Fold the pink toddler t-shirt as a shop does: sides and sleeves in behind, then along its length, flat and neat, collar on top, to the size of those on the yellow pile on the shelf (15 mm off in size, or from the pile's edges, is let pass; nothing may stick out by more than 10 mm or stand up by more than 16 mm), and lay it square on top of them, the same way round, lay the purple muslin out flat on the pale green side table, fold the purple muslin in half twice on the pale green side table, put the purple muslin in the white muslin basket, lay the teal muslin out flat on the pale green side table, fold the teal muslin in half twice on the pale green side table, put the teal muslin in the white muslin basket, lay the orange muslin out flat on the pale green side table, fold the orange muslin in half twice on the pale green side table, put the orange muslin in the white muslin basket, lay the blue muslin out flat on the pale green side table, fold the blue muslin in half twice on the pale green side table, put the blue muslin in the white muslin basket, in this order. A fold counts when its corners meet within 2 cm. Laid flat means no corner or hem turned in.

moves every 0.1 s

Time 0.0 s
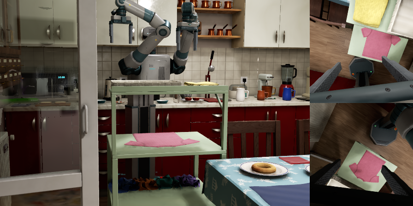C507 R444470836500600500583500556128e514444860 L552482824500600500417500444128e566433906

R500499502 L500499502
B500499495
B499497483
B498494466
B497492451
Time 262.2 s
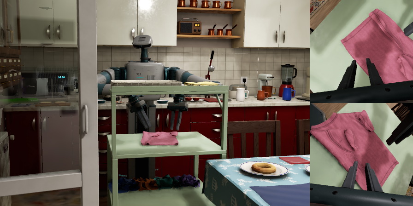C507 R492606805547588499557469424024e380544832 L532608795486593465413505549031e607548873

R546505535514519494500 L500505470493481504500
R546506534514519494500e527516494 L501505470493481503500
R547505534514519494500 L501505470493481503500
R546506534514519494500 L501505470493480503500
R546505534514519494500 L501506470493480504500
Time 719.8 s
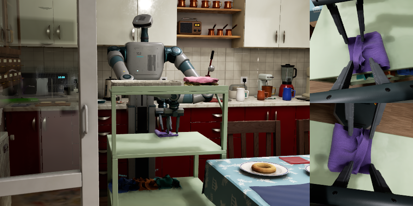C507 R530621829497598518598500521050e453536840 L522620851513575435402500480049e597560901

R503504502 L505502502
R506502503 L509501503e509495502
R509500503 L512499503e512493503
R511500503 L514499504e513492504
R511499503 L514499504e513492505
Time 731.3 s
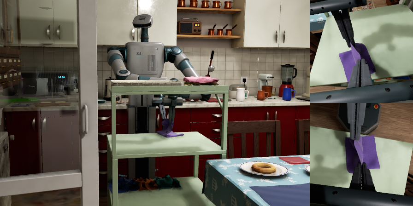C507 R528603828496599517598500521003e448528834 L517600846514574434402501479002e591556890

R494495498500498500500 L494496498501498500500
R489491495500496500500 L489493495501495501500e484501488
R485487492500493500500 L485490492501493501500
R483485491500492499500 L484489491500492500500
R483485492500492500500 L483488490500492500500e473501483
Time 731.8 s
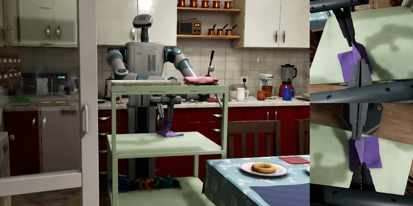C507 R525600826495599516596500527003e445526833 L513598844518574436404500473002e585557887

R483485492500492500500 L482489491500492500500e473488472
R485488493500492500500 L479490492501493502500e472460450
R486491493500491500500 L484492493501492501500e470431432
R486493493500490500500 L489493493501490500500e469430437
R486493493500490500500 L492494493501489499500e470449456
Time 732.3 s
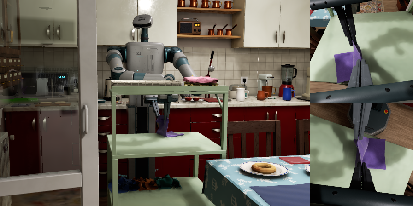C507 R519596822493599516593500538003e440523830 L506595840524574437407499463002e573542868

R489494495500492500500 L494495496501490499500e477474477
hold
R497498500 L498498500
hold
hold
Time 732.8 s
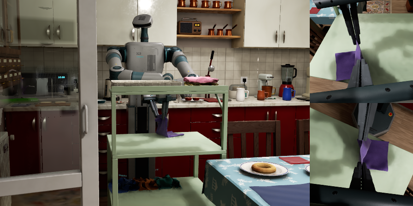C507 R516595821492599515590500544003e438522830 L505594839530574440411500455002e566535862

hold
R504500504499499501500 L504500503499500501500e507496500
R509501506498498503500 L509501505499499503500e512494501
R514503508498497504500 L513502507498498504500e516491501
R517503509498497505500 L515503507498498505500e518491502
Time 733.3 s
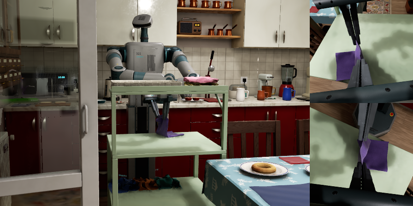C507 R518595822490598514589502546003e442521830 L507594840529574440411497455002e569534862

R517504508497497505500 L515503507498498505500e519494504
R516503509497498504500 L515504507498498504500e520498506
R515505509497498504500 L514505508498498504500
R514507510497498504500 L514508509497498504500
R514509510497498504500 L513509509497499504500
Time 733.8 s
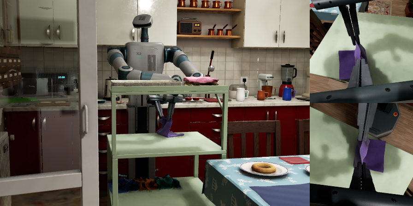C507 R525598825483598511587510548003e453521833 L513596842526574438413490452002e576533864

R513510510497499504500 L514511510497499504500
R513510510497499505500 L514511510498499505500
R513511510497499505500 L514511510498499505500
R513512510 L513512510498499504500
R512514509498500504500 L511513509497500504500e520510518
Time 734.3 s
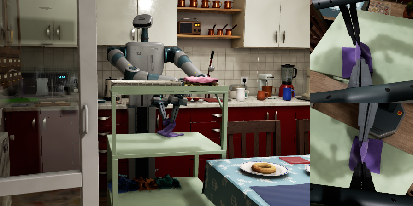C507 R530602829476597507585517549003e463523837 L519601846522574436414483452002e585537870

R511515509498500503500 L511515509497500504500e519510518
R510515508497500503500 L511515508498500504500
R511515508497500503500 L511516509498500504500
R511515509498500503500 L510515508498500503500
R509514508 L509515508
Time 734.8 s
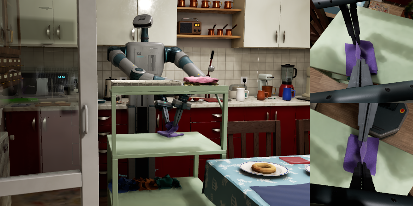C507 R535609832472596504585523548003e472525843 L524607849518573434415477452002e592540877

R507513507499499501500 L507514507499500501500
R505513505 L506513506
R505512505 L506512505e507501506
R506512505 L506512505
R506512506 L506512505
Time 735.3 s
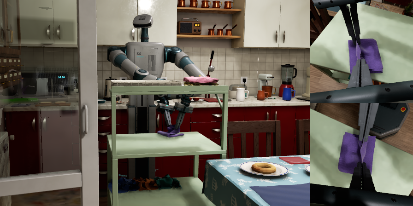C507 R538614834471596503584524549003e477528847 L527613851517572433415476452002e595542881

R505511505 L505511505
R503509504500500499500 L504509504501500499500
R502507503501500498500 L502508503
R502507503 L501507502501500498500
R502507503501500498500 L502507503501500498500
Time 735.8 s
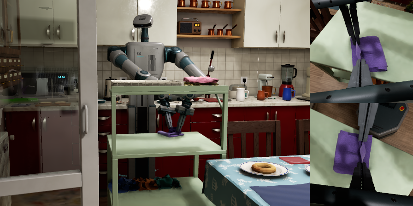C507 R540619835472596504584523549003e479530850 L529617852518573434415477452002e595544882

R502506503501500498500 L502506503501500498500
L502504502
hold
R499500501
hold
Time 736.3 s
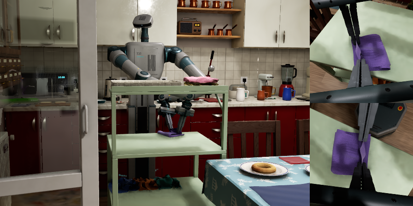C507 R541621836474596505585521549003e479531851 L530619853519573434415479452002e595545883

hold
hold
R496491499499500499500 L496492499500500499500e496495493
R492483497499500498500e485497488 L492485497501500498500e493493489
R489477494498500497500 L489478495e490490485
R487475494499500497500 L488476494501499498500
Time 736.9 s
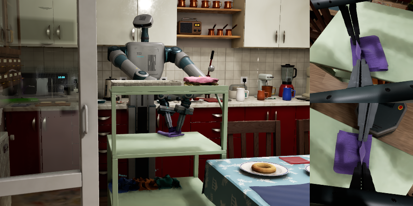C507 R540617835475597504585520549003e475530847 L528616852520573435415480452002e594543880

R488475494499500497500 L488476494501499498500
R489475494499500497500 L489476494501499497500
R486476492499500495500 L486476492501500496500
R482477490499501494500 L482477490501501494500e477492480
R478478488500501492500 L478478488501502493500e472491477
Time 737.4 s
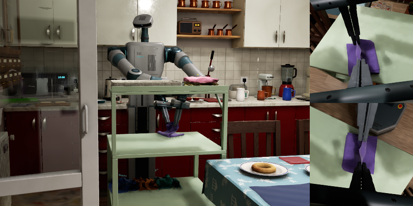C507 R535608832481598502586516548003e464526839 L523606849523573436414485451002e588540875

R477478487500502492500 L476478487501502493500e470490477
R477478487500502492500 L477478486501502492500e470490478
R477479487500502492500 L478480487502501492500e470490480
R476483486500502492500 L476484486502502492500e469493482
R473489484501502492500 L474489485502502493500e467493483
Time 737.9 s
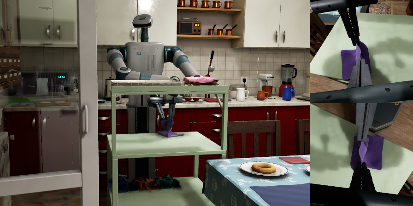C507 R526599826493600502589506546003e446523832 L514598843529572437412495453002e575537866

R471493483501502492500 L472493483502502493500e466493484
R471495483501502492500 L471495483502502493500e464488482
R471496483501502492500 L471495483502502493500e464487483
R471497483501502492500 L471496483502502494500e465488485
R472502483501502493500 L472502483503502494500
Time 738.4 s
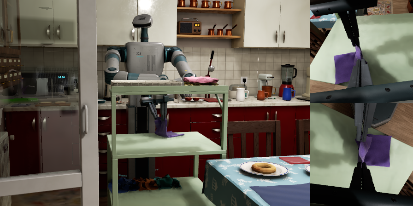C507 R514598819504600503590495543003e428524829 L503597836535571438411505456002e560533859

R472508484502502494500 L472509483503503494500
R473514484502502494500 L473514483502503494500
R474516484502502494500 L473516484502503495500
R474517484502502494500 L473516484502502495500e468502498
R474517484502502494500 L474516485503502495500e468501498
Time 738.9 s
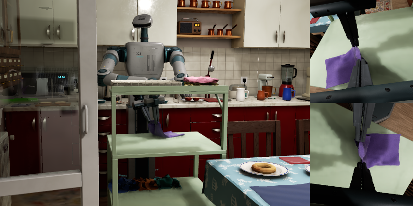C507 R504603812513599505590486541003e413527831 L492602829539570440410514459002e547534857

R476518486502502495500 L477517486502502495500
R479518487502502495500 L480519488502502496500
R482519489502501495500 L482520490502502496500
R483519490502501495500 L483520490502502496500
R484519490502501495500 L483519490502502496500
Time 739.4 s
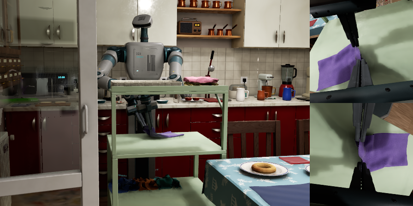C507 R495610806520598509590478538003e404531834 L483610823542569441411522461002e535536858

R484519490501501495500 L484519490502501496500
R486516492501501496500 L486516492502501496500
R489513494501501497500 L489512494501501497500
R491510495501501497500 L491509495501501497500
R492509495501501497500 L492508496501502498500e484501503
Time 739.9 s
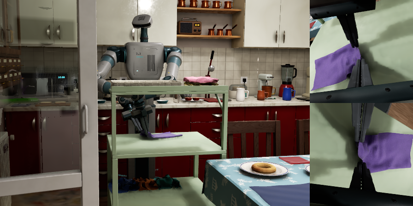C507 R489617803525596510589473536003e399535836 L477616819546568442411528463002e526539861

R492508495501501497500 L492508496501502497500e484500503
R492507496501501497500 L492507496
R494505498 L494505497
hold
hold
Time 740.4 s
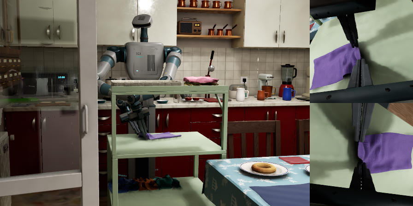C507 R486620801529595511588469535003e397536838 L474619818547567442412531465002e520539862

L501499501500500500500
R501499501
hold
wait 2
R502499501 L502499501
hold
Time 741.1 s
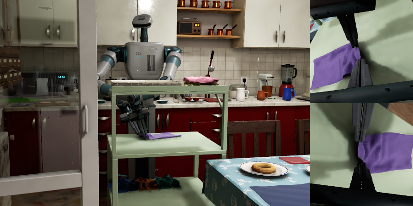C507 R486620801529595511588469535003e397536838 L475619818547567442412531465002e520539862

hold
hold
hold
R505485505500500503500 L506485506500500503500
R510470509500500506500 L511471510500500506500
R514457512499499509500 L515460514500499508500e538481485
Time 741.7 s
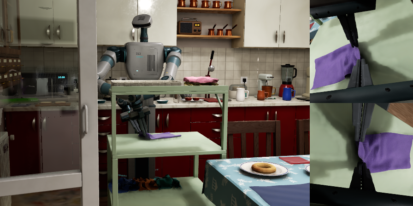C507 R487617801527596511589471535003e398535837 L476616819545568442411529465002e524538860

R515454514500499510500 L517456515500499509500e538479486
R513452514500501510500 L516454515499501508500e536478487
R510451513500503508500 L515452515498502507500e534474487
R508450512500504507500 L514451515498504506500e529465485
R508450513500504507500 L514450515498504505500e524452482
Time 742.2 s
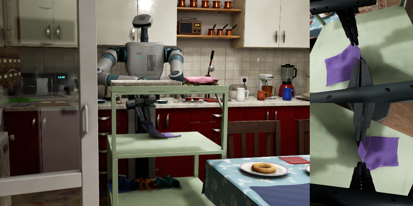C507 R492598806515598510593482533003e403524831 L482598824535572440407517467002e539528855

R509450513501505507500 L514450516498505505500e519439480
R508450513501505507500 L514450515498505505500e516431481
R502450510501509506500 L511450514499508504500e513427484
R495450509501512504500 L507451513501512503500e515430489
R489450508502516503500 L503450512502515502500e519438494
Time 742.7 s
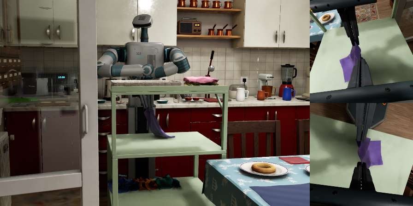C507 R494578810508599509597490524003e407513827 L486578829524573435403510476002e546502848

R486450507502517502500 L501450511502517502500e527446498
R486450507502517503500e493485498 L501450510501517502500e530452501
R487453506502516503500e493479497 L501453509501516502500e530457503
R492466505502512502500 L502466507500512501500
R496480503 L501481505
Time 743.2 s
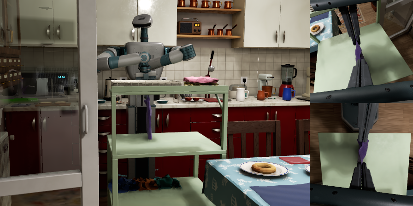C507 R489559812507599510600493502003e402505826 L486559833507574433400508498002e556483848

hold
hold
hold
hold
hold
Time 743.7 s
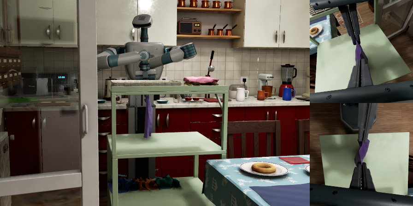C507 R488558813507599511600493499003e402504825 L486558833506574433400508500002e556482848

hold
hold
hold
hold
hold
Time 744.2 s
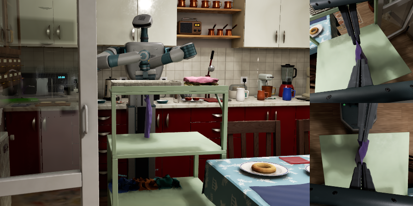C507 R488558813507599511600493499003e402504825 L486558833505574433400508500002e556482848

hold
hold
hold
hold
hold
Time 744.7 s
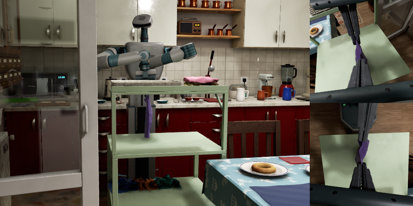C507 R488558813507599511600493499003e402504825 L486558833505574433400508500002e556482848

hold
hold
R494498504501505501500 L498497503501505501500
R488497507502510501500 L496496505501510502500
R483495510502514501500 L494495507501514502500
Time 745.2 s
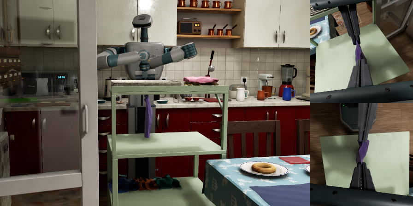C507 R487558813507599511600494495003e401504826 L486557834502575433400507505002e558481848

R481495511503515501500 L494495508501516502500
R481495511503516501500 L493495508502516502500
R480495511504516501500 L494495507502516502500e526489507
R481495511503516501500 L493495507502516502500
R481495511503516501500 L493495507501516502500
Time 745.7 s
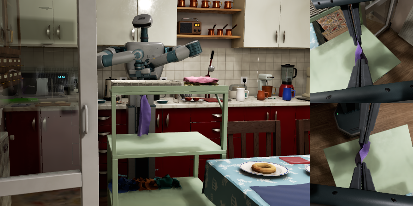C507 R479556817509599513596495473003e392504828 L483556836486576436404504526002e567477850

R481495511503516501500 L493496508501516502500
R481495511504516501500 L493495508501516502500
R480495511504516501500 L493495508502516502500
R481495511504515501500 L493495507502516502500
R481495510503515501500 L493495507502516502500
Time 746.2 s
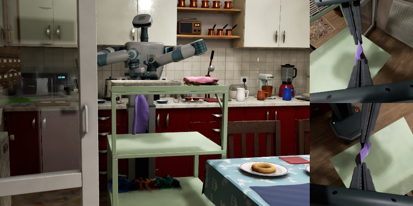C507 R471554821511598516588498452003e383504831 L480554839471577443412502547002e575475853

R481495511503515502500 L493495508501516502500e524491510
R481497516503516502500 L492497511502517503500e521493511
R480499522504517503500 L490499515503517503500e518493509
R480501526504517503500 L489501518503517503500
R480502528504517503500 L488502519504516503500
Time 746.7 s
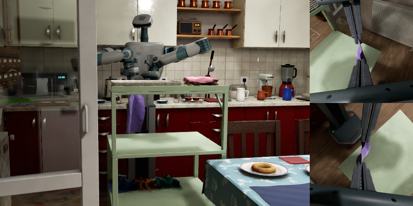C507 R463554827512598517575503434003e374504835 L476553843456577453425497566002e583472857

R481502529504516503500 L488503520504516503500
R481502529504516503500 L488502519504516503500
R481502529504516503500 L488502519504517504500
R481503529504516503500 L488502519504517504500
R481502529504517503500 L488502520504517504500
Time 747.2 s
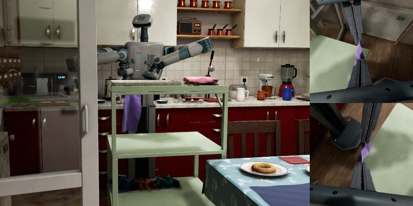C507 R455555839512597519558509419003e365504840 L471555850444577469442490581002e586471858

R481502529504517503500 L488502520503517503500
R481502529504517503500 L488501519503517503500e493482501
R481502527504515503500 L489501518503516503500
R487501520503511502500 L492501514503511502500
R493500511
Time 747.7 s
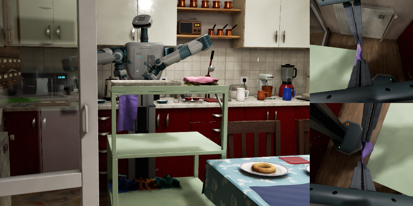C507 R447556849513597521538515409003e356505847 L466556857436575486462485591002e585466859

hold
hold
hold
hold
hold
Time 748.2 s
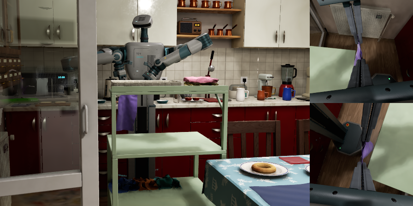C507 R447556850513597522537516408003e355505847 L466556857435575488463484592002e584465859

L500500503
L501500503
hold
hold
hold
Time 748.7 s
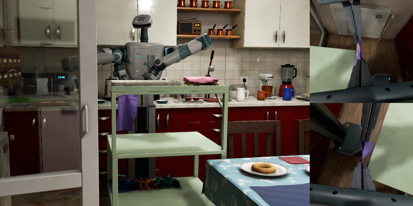C507 R447556850513597522537516408003e355505847 L466556858435575487463484592002e584466859

hold
hold
hold
hold
hold
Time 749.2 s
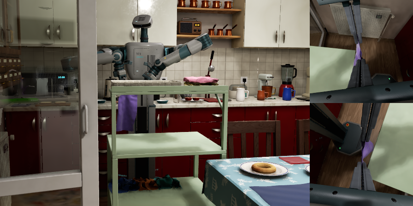C507 R447556850513597522537516408003e355505847 L466556858435575487463484592002e584466859

hold
hold
hold
hold
hold
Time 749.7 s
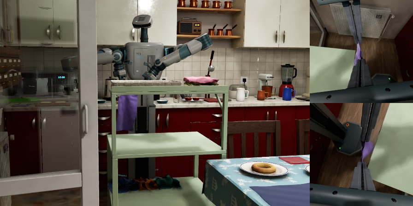C507 R447556850513597522537516408003e355505847 L466556858435575487463484592002e584466859

R501508502 L501509501
R501518502e498508503 L501519501
R501527502e499511504 L501528501500501500500
R501530501 L501531501
R501530501 L501531501
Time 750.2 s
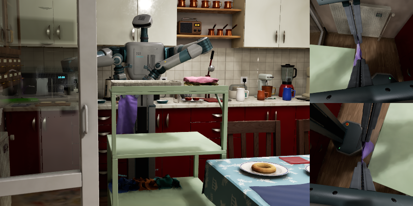C507 R447564850513597522537516408003e355508848 L466563857435575488464484592002e584474857

R501529500 L501530500499500499500
R504521493499501499500 L504522493498500499500
R507513485498501499500 L508514485
R510506478 L511507478498500499500
R511504475497500499500 L512504475498500499500
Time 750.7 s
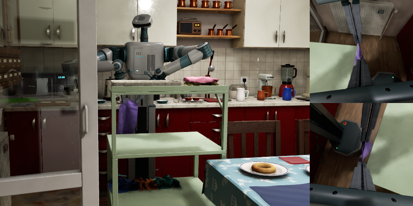C507 R448572846514597521536515408003e356512849 L468572854436576487464485592002e585481857

R512503474 L512502474497500499500e496480500
R512502474497500499500 L511502474e496482500
R511502474497500499500 L511502474497500499500e496483500
R511503474497500499500 L511504475
R512507473496500499500 L512507474496500498500
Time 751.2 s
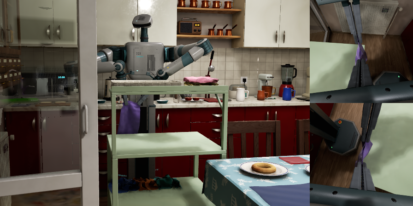C507 R453574835515597518537511408003e361513845 L472574843437576485464489593002e584474857

R512511473495500499500 L512511474495500498500
R512514473494500498500 L512515473494500498500
R512516473494500498500 L513516472494499498500
R512516472493500497500 L512517472494499498500
R512516473494501498500 L512516473494499497500
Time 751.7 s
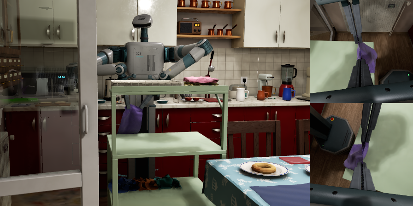C507 R457579823518598512537504407003e365516843 L476579831439576479464496593002e584476857

R512516473493500497500 L512516473494500497500
R512516473493500498500 L512516473494500497500
R511518473493500497500 L512518473493500497500
R512519473493500497500e510508497 L512520473493500497500
R511520474492500497500 L512521474492500497500
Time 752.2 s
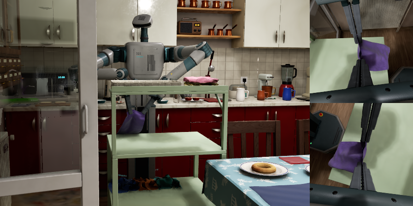C507 R462587812521598503537495407003e369520842 L481587820442577473464505593002e583481856

R511520474492501497500 L512521474492500497500
R511521474492501497500 L511521475492500497500
R511521474492501497500 L511521474493499497500
R511521474492500497500 L511521474493499497500
R511520476492500497500 L511520476493499498500
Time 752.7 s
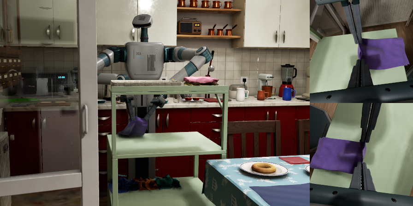C507 R466596801525597493536484408003e372524842 L485596809445576465464516592002e583490856

R508514483 L508514483494500498500
hold
hold
L501499501
hold
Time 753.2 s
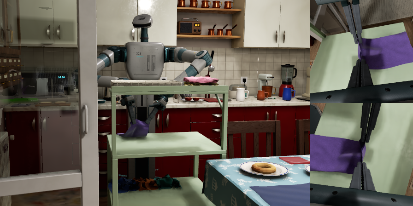C507 R468599797527596489536479409003e374526842 L487600804447575461464521591002e584495856

R500499501
hold
hold
L500498500
hold
hold
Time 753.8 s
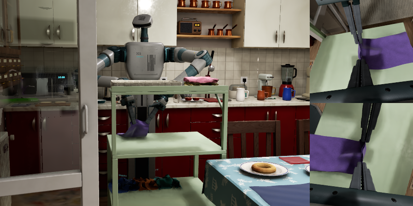C507 R468599796527596489536479409003e374526842 L487599804446575461464521591002e584495856

hold
hold
R504500493497500499500 L504501493497500500500
R507502485494500498500 L507503486495500499500
R510503479492499497500 L510505480493500498500
